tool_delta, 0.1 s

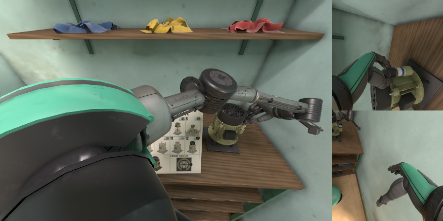R 420 103 -261, 0 100 0, 76 0 66, 96, tips 15 -12 123, 21 106 124, 4 106 125, -13 107 122, -28 104 102. L 398 403 427, -52 81 26, -44 1 -90, 30, tips 15 -23 124, 24 -67 125, 6 -69 125, -10 -42 56, -22 -41 51. Base. Head 57 39. Camera 584, 0 63 77, 100 1 0

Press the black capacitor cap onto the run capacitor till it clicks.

R500500500 L502500505499500499485t501486497i499508498m500507498r499500501l500500500 B500500500 E500500
